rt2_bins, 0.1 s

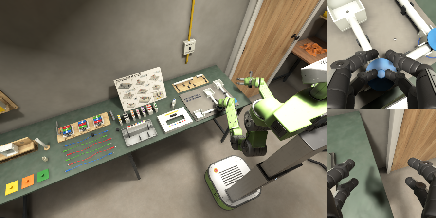R 643 -280 968, 74 -18 -64, -24 -97 0, 84, tips 18 -50 147, 18 50 147, -18 50 147, -18 -50 147. L 513 31 922, 55 -28 -78, -46 -89 0, 11, tips 18 14 147, 18 -13 147, -18 -12 145, -18 13 145. Base. Camera -228 847 2161, 56 -21 -80, -36 -93 -1

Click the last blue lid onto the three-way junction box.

0 129 128 128 128 128 128 84 128 128 128 128 128 128 128 128 128 128 128 128 128 128 131 128 128 128 192 128 129 128 128 127 128 128 125 129 128 131 129 128 128 128
